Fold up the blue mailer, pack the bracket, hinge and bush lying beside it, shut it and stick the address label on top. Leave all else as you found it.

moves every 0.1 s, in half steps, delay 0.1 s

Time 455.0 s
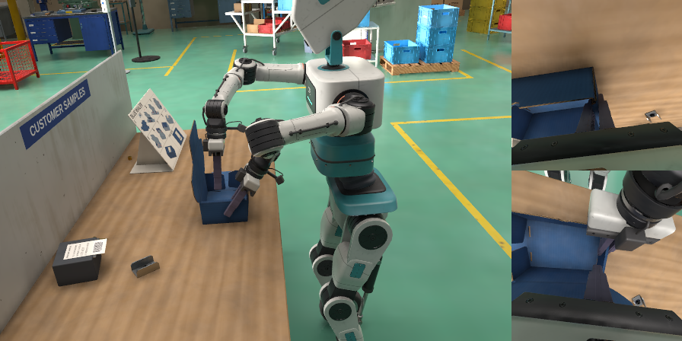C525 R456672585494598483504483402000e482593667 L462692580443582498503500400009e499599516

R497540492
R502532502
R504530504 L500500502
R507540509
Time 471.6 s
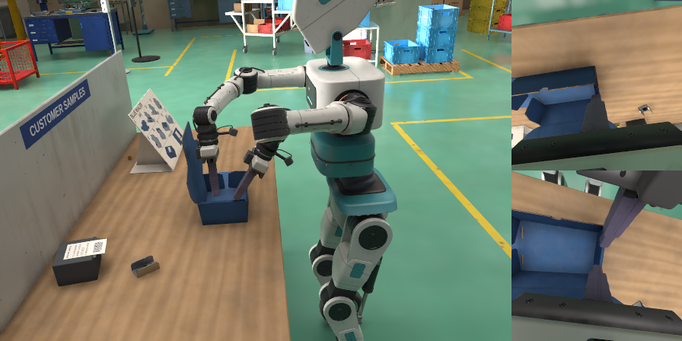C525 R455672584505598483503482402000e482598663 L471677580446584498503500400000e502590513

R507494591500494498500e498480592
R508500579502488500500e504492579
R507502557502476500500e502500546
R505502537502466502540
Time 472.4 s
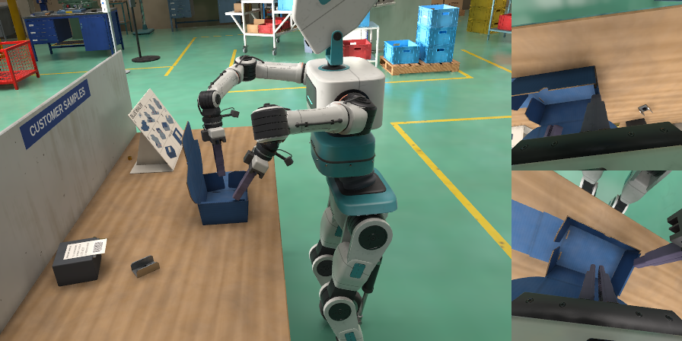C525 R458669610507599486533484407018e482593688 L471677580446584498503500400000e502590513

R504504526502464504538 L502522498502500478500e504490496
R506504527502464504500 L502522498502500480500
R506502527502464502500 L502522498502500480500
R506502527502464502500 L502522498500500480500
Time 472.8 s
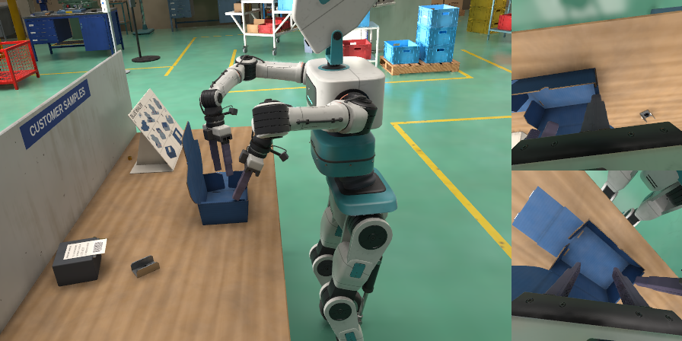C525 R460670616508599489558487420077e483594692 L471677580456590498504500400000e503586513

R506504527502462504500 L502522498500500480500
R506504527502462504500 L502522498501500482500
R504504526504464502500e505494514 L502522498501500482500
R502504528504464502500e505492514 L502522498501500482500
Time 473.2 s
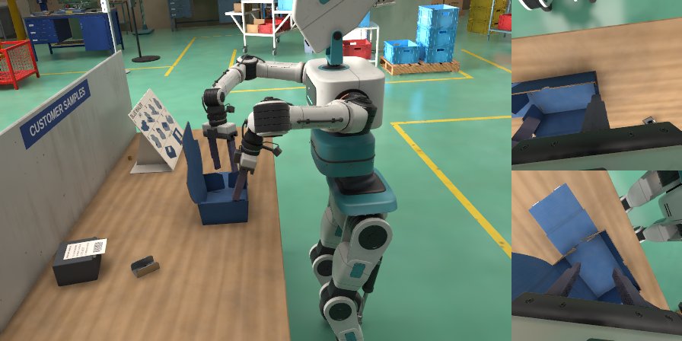C525 R462670622508599492579489439077e484595696 L471677580468595498504500400000e504586512

R502506528502464502500 L502520498501500488500
R502508526502464502500
R498510526502464504500
R496510524502464504500
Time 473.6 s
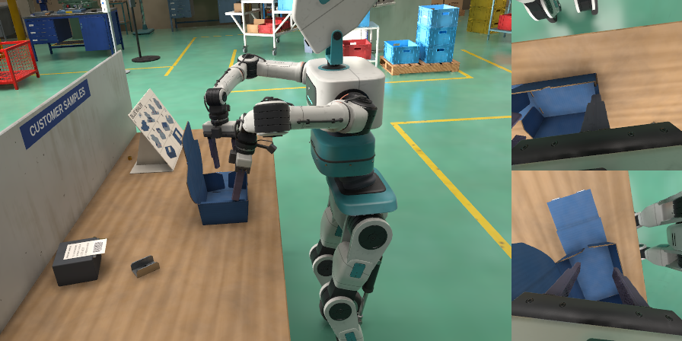C525 R462671628507600496593492463077e485594700 L471678580475597499503500400000e504586513

R492512525502464504500
R490514525502464502500
R488520529502468502500
R483524531502472502500
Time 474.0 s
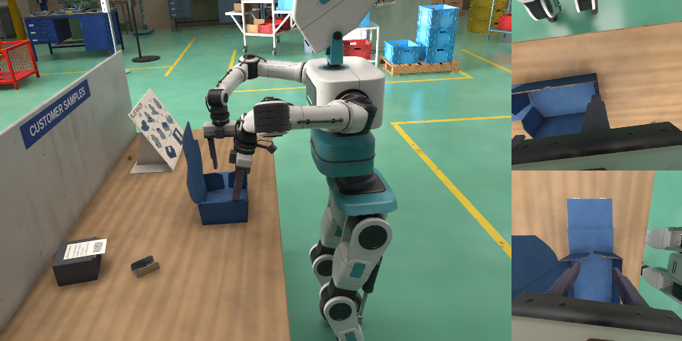C525 R461673633505600499599495491077e486596703 L471678580475597499503500400000e504586513

R488528521502484502500e503504508
R493530507
R496528500500500504500
R498524498500500506500
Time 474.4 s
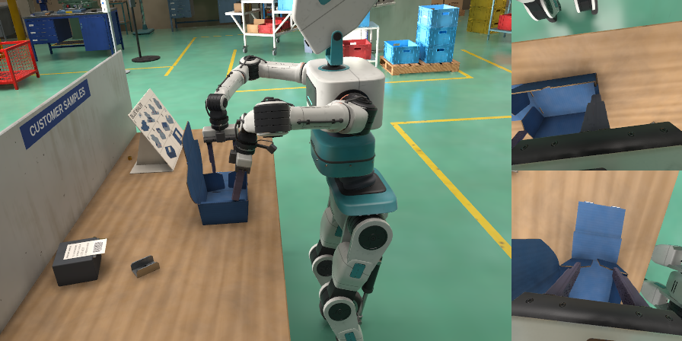C525 R459679638503600500600497504077e486597705 L471678580475597499503500400000e504586512

R498522500500500504479
hold
hold
hold
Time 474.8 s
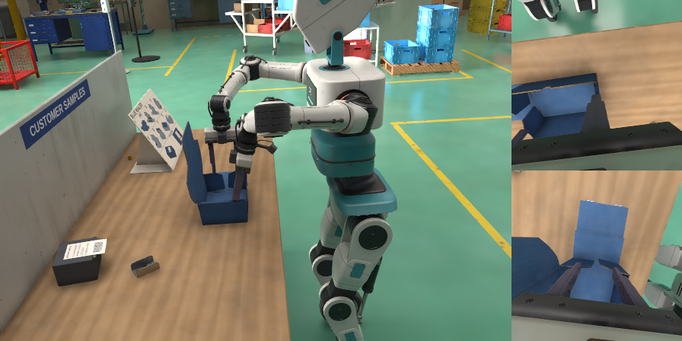C525 R459680638499600500600501504076e487598706 L471678580474597499503500400000e504586513

hold
hold
L504522498
R498514500 L506528498
R498514498 L508536497
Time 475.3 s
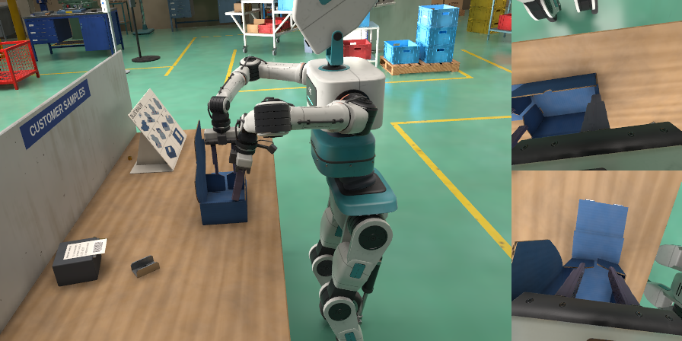C525 R459681638500600500600500504057e487598706 L471678580474597499504500400000e504586512

L510544497e491516507
L512550497
L512552497
hold
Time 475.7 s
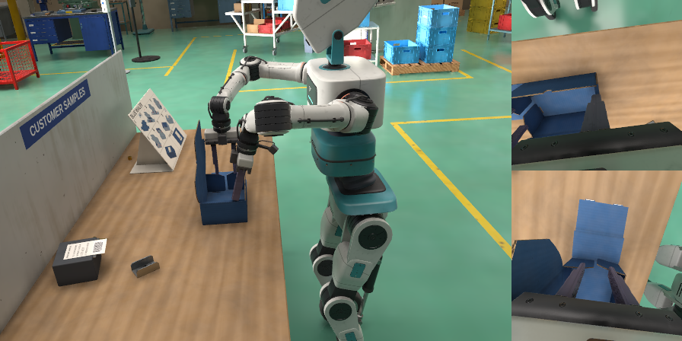C525 R459681637500600500600500504056e486598705 L471678580472596499504500400000e504585513

hold
L512556495
L514558495
L514560495
L516562495
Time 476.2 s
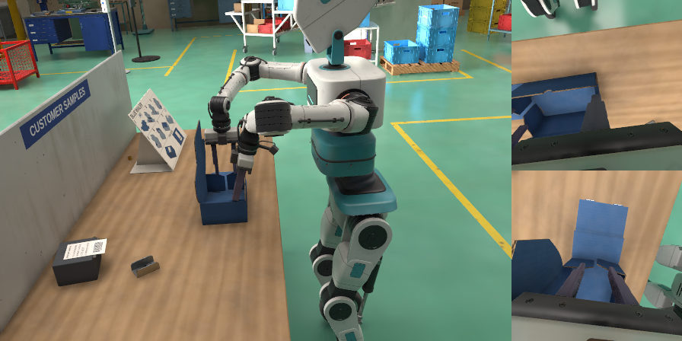C525 R459681637500600500600500504056e486598705 L471678580472596499503500400000e504586513

hold
hold
L510542497
L504524498
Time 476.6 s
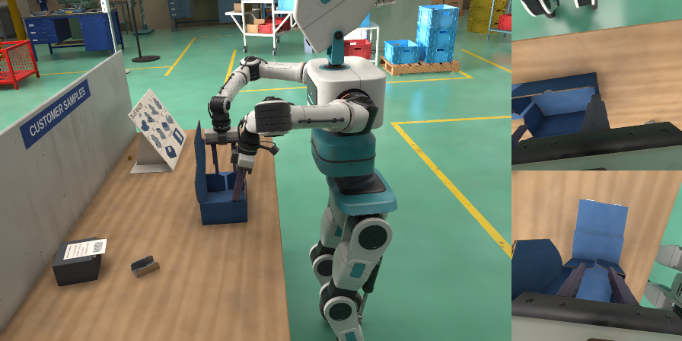C525 R459681637500600500600500504056e486598705 L471678580471596499503500400000e504586513

L502516498
L500512498
L500510498
L500512498
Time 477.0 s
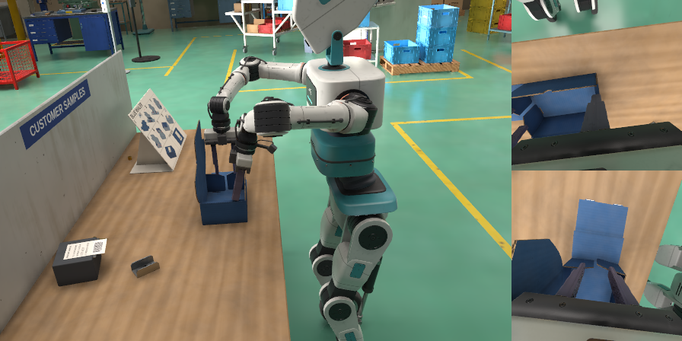C525 R459681637500600500600500504056e486598705 L471678580475597499503500400000e504586513

L502518498
L504526498
L506534497
L508540497
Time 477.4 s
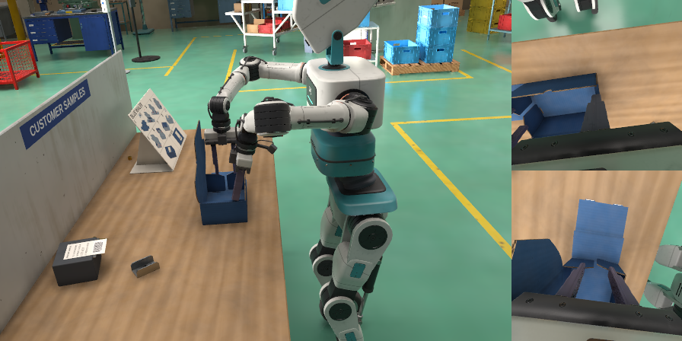C525 R459681637500600500600500504056e486598705 L471678580474597499504500400000e504586513

hold
L510542497
hold
hold
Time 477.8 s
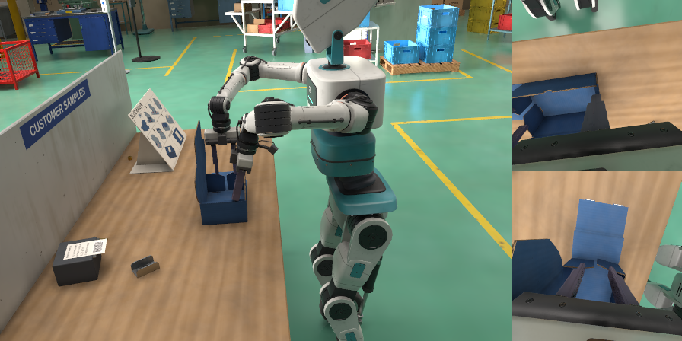C525 R459681637500600500600500504056e486598705 L471678580473596499503500400000e504586512

L506528497e496504506
L502518498
L500512498
L498508498
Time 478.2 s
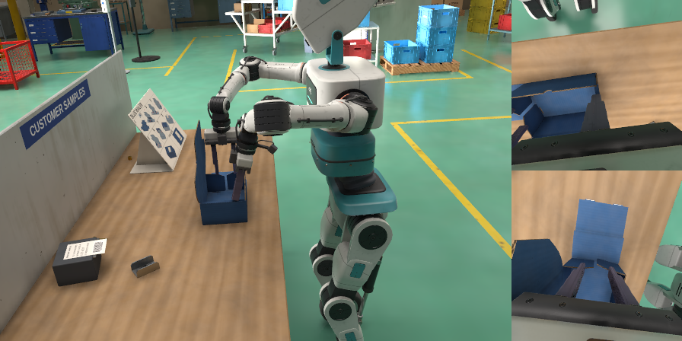C525 R459681637500600500600500504056e486598705 L471678580474597499503500400000e504585513

hold
hold
L498504498
L498498500
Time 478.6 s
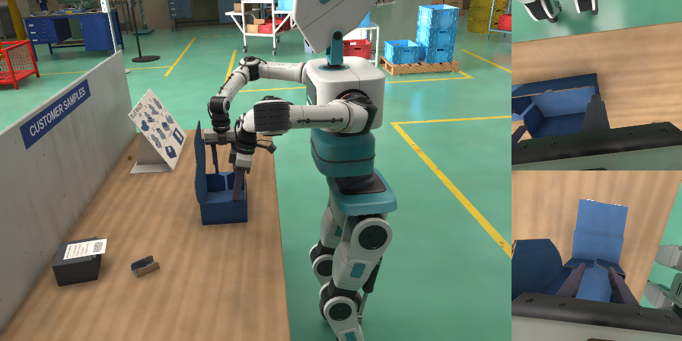C525 R459681637500600500600500504056e486598705 L471678580475597499503500400000e504585513

L494492502
L488486505500500500540
L483486509500500504540
R498514500 L483490513500500506540
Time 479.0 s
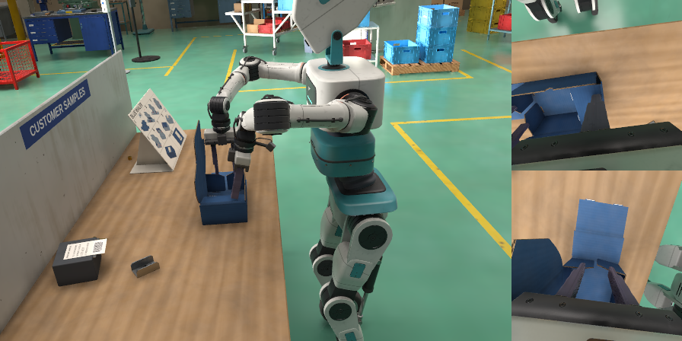C525 R459681637500600500600500504055e486598705 L470676581476597499504500400000e504584513

L487496509500500504540
L494500503500500502540
hold
hold
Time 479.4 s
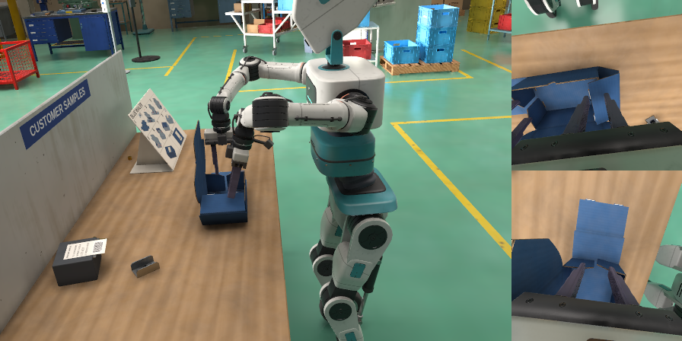C525 R459681637500600500600500504055e486598706 L467674582472596499504500400044e503583515

hold
hold
hold
R498512498 L493476491510502497520
R498512496 L487452483523502492500
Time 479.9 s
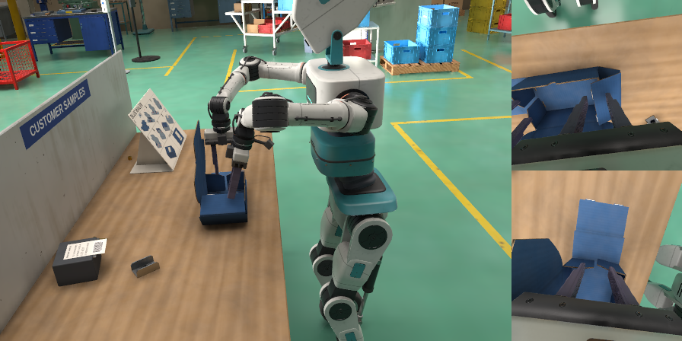C525 R459681637500600500600500504055e486598706 L468674582473596500503500400044e503583515

R498510494 L483462468531504488500
R499512490 L479486458535506487500
R499512490 L480500454535506487500
R501514490 L482508454535504487500
